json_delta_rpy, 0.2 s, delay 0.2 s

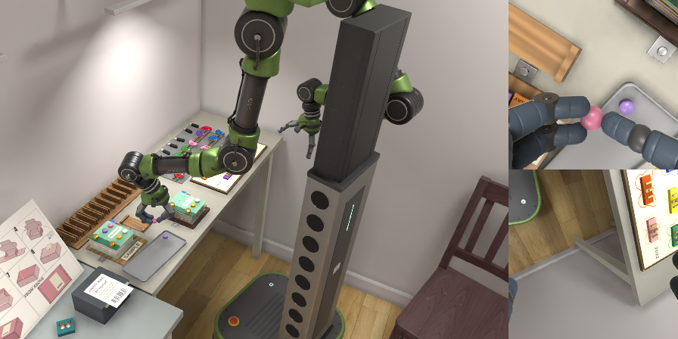R 190 -221 189, 41 0 -91, 91 0 41, 126, tips 0 -75 146, 12 74 147, -12 74 147. L 351 364 60, 5 4 -100, -76 -65 -6, 9, tips 0 15 130, 12 -11 131, -12 -12 131. Base. Camera -586 1140 1179, 47 -66 -59, -78 -62 8

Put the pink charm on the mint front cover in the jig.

{"left": {"position": {"x": 8.4, "y": -46.0, "z": 4.4}, "rotation": {"roll": 0.2, "pitch": -0.1, "yaw": -6.5}, "grip": 0.05}}
